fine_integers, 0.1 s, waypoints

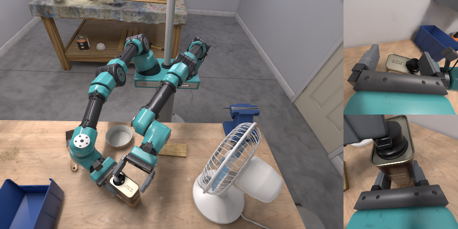R 938 -210 68, 56 76 -32, 81 -59 0, 50. L 959 -161 168, 86 -50 -15, -49 -87 4, 94. Camera 1196 -82 767, -66 9 -75, 4 100 8
93840,-21002,6785,-19576,-9913,-14084,4983,95901,-16140,16757,20776,-5105,17666,9385

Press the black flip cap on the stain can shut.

93876,-21014,6778,-19455,-9820,-14171,3974,95961,-16063,16061,21262,-5820,17491,9400
